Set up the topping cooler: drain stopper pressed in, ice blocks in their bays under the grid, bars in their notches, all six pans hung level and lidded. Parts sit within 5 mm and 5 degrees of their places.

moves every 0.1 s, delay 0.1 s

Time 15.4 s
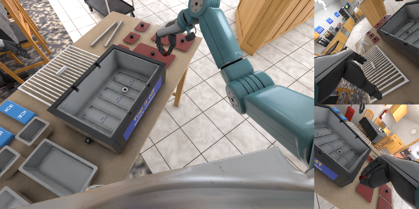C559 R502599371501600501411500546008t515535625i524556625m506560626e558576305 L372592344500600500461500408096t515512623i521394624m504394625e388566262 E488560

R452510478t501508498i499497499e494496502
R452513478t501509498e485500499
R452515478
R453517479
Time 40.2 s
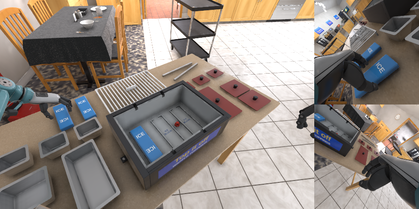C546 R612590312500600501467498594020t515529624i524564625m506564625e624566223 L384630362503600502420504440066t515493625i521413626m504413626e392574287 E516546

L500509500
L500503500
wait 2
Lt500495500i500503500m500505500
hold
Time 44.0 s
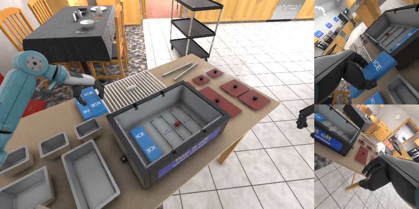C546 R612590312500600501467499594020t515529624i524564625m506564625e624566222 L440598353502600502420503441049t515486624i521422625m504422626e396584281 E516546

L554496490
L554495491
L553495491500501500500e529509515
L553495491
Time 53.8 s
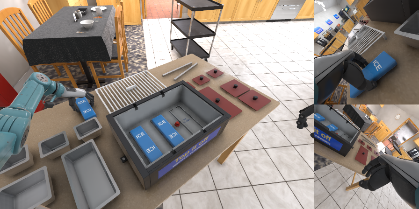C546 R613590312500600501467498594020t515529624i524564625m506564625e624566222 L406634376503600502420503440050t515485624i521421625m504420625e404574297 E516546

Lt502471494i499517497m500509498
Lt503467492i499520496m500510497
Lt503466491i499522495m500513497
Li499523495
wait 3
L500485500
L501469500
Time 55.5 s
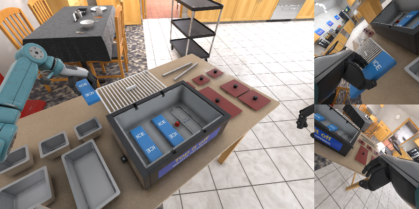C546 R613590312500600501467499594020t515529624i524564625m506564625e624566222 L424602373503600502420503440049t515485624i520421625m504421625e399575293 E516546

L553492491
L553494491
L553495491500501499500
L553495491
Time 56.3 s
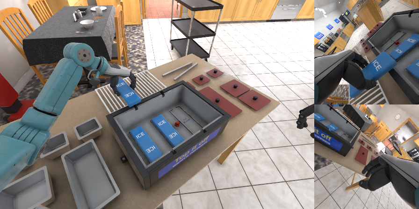C546 R612590312500600501467499594020t515529624i524564625m506564625e624566222 L467598366504600504419506441049t514485624i521421625m504421625e413582296 E516546

L553496491500500499500
L553495491
L553495491501501499500
L553495491
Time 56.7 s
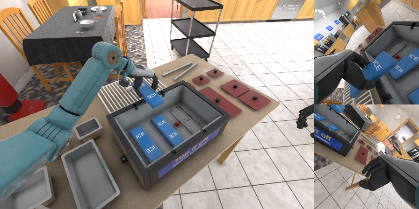C546 R612590312500600501467499594020t515529624i524564625m506564625e624566222 L493596362505600504419507442049t514485624i521421625m504421625e429583301 E516546

L554496491
L553497491501500499500
L551503491501501498500
L548509492e520492505
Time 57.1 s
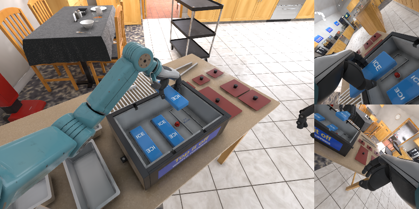C546 R612590312500600501467499594020t515529624i524564625m506564625e624566223 L516595358506600505419508442049t514485624i521421625m504421625e444582302 E516546

L540520493e508489507
L529529495e504495503
L519537496e505505495
L512540498e505511491
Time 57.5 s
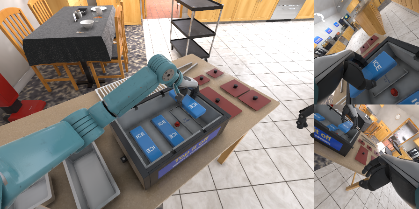C546 R612590312500600501467499594020t515529624i524564625m506564625e624566222 L530607356507600505419508442049t514485624i521421625m504421625e448580303 E516546

L505537499
L501530500
L500517499t504466491
hold
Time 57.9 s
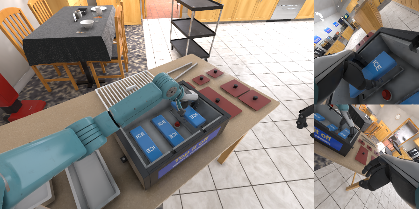C546 R612590312500600501467499594020t515529624i524564625m506564625e624566222 L531619356507600505419509443049t514485624i521421625m504421625e449584301 E516546

L499500500
hold
hold
hold
L502507500500500501500
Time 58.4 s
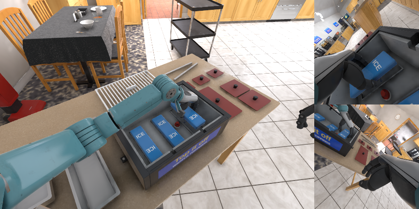C546 R613590312500600501467498594020t515529624i524564625m506564625e624566222 L531620356507600505419509443049t515485624i521421625m504421625e449584300 E516546

L503514500
L504515500500500502500
L503513500
L502510500
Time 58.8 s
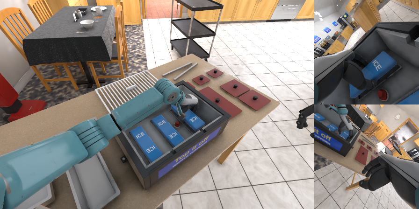C546 R613590312500600501467499594020t515529624i524564625m506564625e624566222 L532625356505600505418507443049t515485624i521421625m504421625e451585299 E516546

L500508500
L500506500
L500506500
L500505500
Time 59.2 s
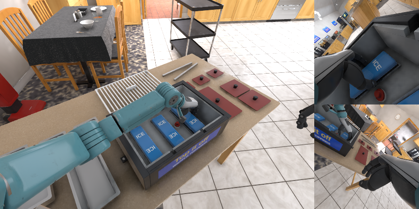C546 R613590312500600501467498594020t515529624i524564625m506564625e624566222 L533629356505600505418507443049t515485624i521421625m504421625e452586298 E516546

L500505500
hold
L500503499
hold
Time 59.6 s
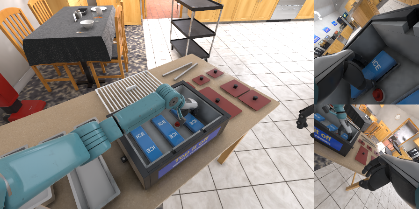C546 R613590312500600502467498594020t515529624i524564625m506564625e624566223 L533630356505600505418507443049t515485624i521421625m504421625e452586298 E516546

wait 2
L500498500
L500494500501500501500
L499494501
L498496501502500501500
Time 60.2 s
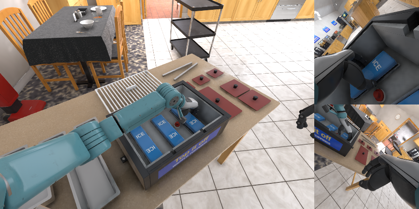C546 R612590312500600501467498594020t515529624i524564625m506564625e624566222 L533629356504600506418506443049t515485624i521421625m504421625e452585299 E516546

L499500501
L500504500501500501500
L500506499
L500505499t502466491i500522496
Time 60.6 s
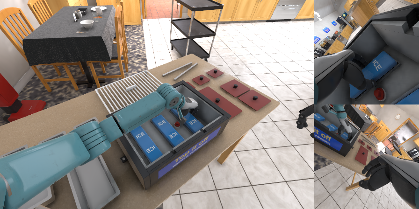C546 R612590312500600501467498594020t515529624i524564625m506564625e624566222 L532630356503600507418506443049t515485624i521421625m504421625e452586298 E516546

L500503500
hold
hold
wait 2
L500501500t501482497i499511499m500506499
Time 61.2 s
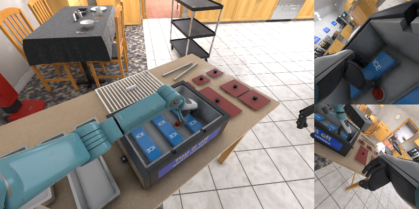C546 R613590312500600501467498594020t515529624i524564625m506564625e624566222 L532631356503600507418506443049t515485624i522421625m504421625e452586298 E516546

Lt499500500i500501500m500501500
L500500500t500501500i500499500m500499500
Lt500501500i500499500m500498500
Lt500501500i500498500m500498500
Lt500502500i500497500m500497500
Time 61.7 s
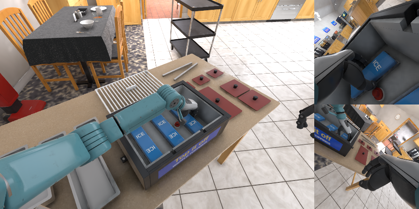C546 R613590312500600501467498594020t515529624i524564625m506564625e624566223 L532631356503600507418506443055t515488624i521419626m504418626e452586298 E516546

Lt500505500i500496500m500497500
Lt501503500i500498500m500499500
Li500501500
L499500500
Li500501500
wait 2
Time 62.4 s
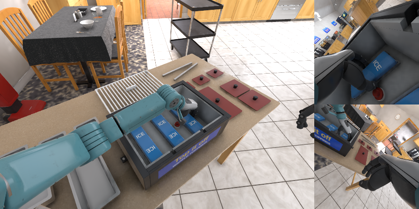C546 R612590312500600501467498594020t515529624i524564625m506564625e624566222 L532631356503600507418506443057t515489624i521417626m504417626e452586298 E516546

Rt500496501i500506502m500503501
Rt500484502i500520503m500514503
Rt500469501i498533501m499528503
Rt500465498i497533497m498532501
Rt500473497i497522496m498525499
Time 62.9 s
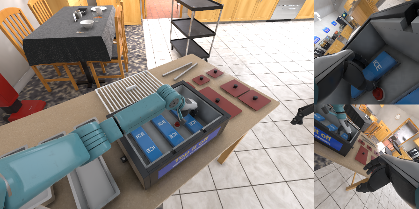C546 R612590312500600501467498594064t515508627i523590628m506583628e624566222 L532631356503600507418506443057t515489624i521417626m504417626e452586298 E516546

Rm499517497
Ri500505498
hold
Rt500506501i500498500m500500499 L500499500t499503500
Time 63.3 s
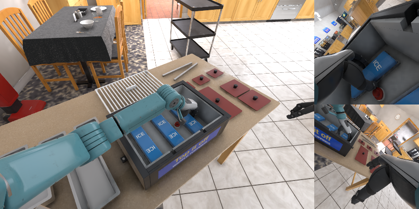C546 R612590312500600501467498594096t515488623i521603625m504606625e624566222 L532631356503600507418506443057t515489624i521417626m504417626e452586298 E516546

Rt500512501i500494500m500493500 L500487500
Rt500516501i500491500m500488500 L500471500
Rt500514500m500488500 L500456500t500500499
Rt500513500i500491499m500488500 L501449500t500498500
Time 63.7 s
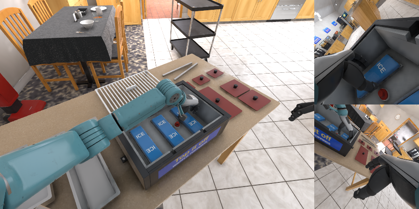C546 R613590312500600501467498594075t515504624i521593626m504595625e624566222 L532620356503600507418507443060t515491624i521417626m504417626e451584301 E516546

Rt500514500i500490499m500488500 L500446500
Rt500515500i500489500m500488500 L500446500
Rt500512500i500488500m500488500 L500454500
Rt500510500i500488500m500488500 L500464500
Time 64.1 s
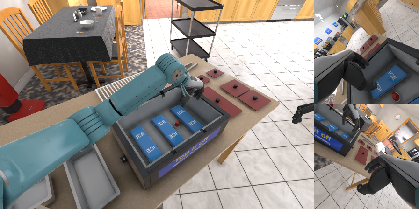C546 R613590312500600501467498594049t515518624i521582625m504582625e624566222 L532600356503600508418507443058t515489624i521417626m504417626e452578305 E516546

Ri500488500m500488500 L500479500
Rt500501500i500495500m500495500
Rt500502500i500495500m500495500 L500499500
Ri500498500m500499500
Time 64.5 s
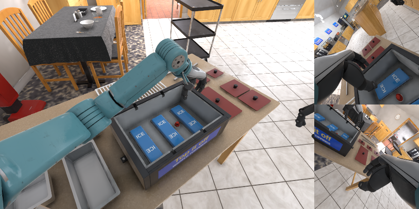C546 R612590312500600501467498594029t515525624i521569625m504569625e624566222 L532592356503600507418506443058t515489624i521417626m504417626e453573307 E516546

Rt500499500m500498500
Rt500501500i500499500 B500499502
Rt500505499i500496499m500497499 B501495507
Rt500502500i500499500m500499500 B502490515
Rt500505499i500497499m500498499 B503484524
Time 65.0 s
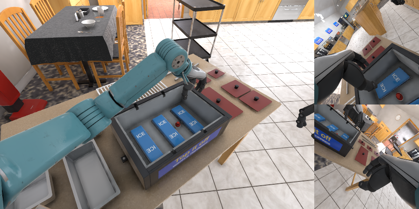C546 R613590312500600502467498594025t515527624i521566625m504568625e624566222 L532592356503600507418506443058t515489624i521417626m504417626e453573308 E516546

Rt500498500i500501500m500500501 B504479532
B506475539
Rt500497501i500502501 B507470546
B508466552
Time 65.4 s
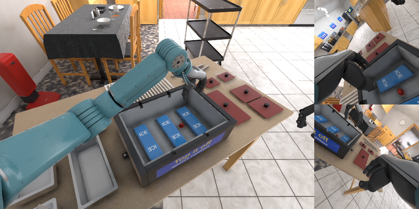C546 R613590312500600501467499594025t515527624i521566625m504567626e623566220 L532592356503600507418507443058t515489624i521417626m504417626e453574308 E516546

B509462558
B510459564
B511456569
B511453572
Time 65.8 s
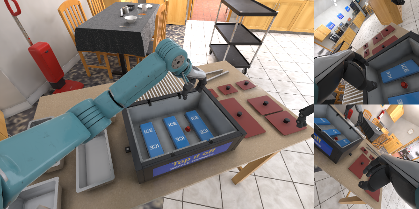C546 R613590312500600501467499594027t515526625i521567626m504567626e624566223 L532592356503600507418507443058t515489624i521417626m504417626e453574307 E516546

B512451575
B513450578
B514449580
B514448581
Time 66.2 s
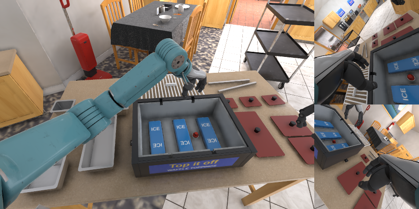C546 R612590312500600501467499594027t515526625i521567626m504567626e621566219 L532592356503600507418507443058t515489624i521417626m504417626e453574309 E516546

B513448581
B513448581
B513449579
B513451576
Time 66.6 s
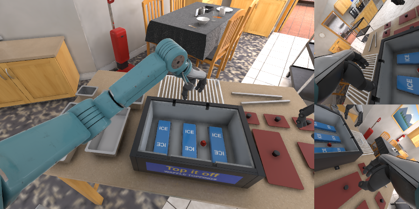C546 R613590312500600501467499594027t515526625i521567626m504567626e624566223 L532592356503600507418507443058t515489624i521417626m504417626e453574307 E516546

B512453573
B511455569
B510458565
B509462559
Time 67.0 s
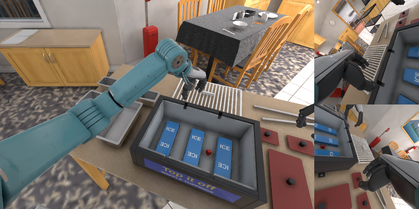C546 R612590312500600501467499594027t515526625i521567626m504567626e624566223 L532592356503600507418506443058t515489624i521417626m504417626e453574307 E516546

B508466553
B507470547
B506474540
B504479532
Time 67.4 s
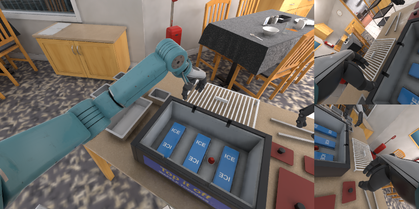C546 R612590312500600501467499594026t515526625i521567626m504567626e623566221 L532592356503600507418506443058t515489624i521417626m504417626e453574308 E516546

B503484525
B502489517
B501494509
hold
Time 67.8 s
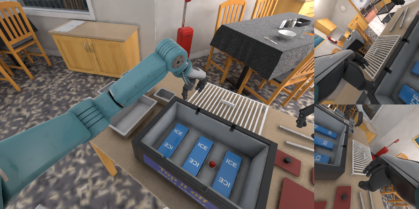C546 R612590312500600501467499594026t515526625i521567626m504567626e624566222 L532592356503600507418506443058t515489624i521417626m504417626e453574307 E516546

hold
hold
hold
hold
R500499500 L500499500
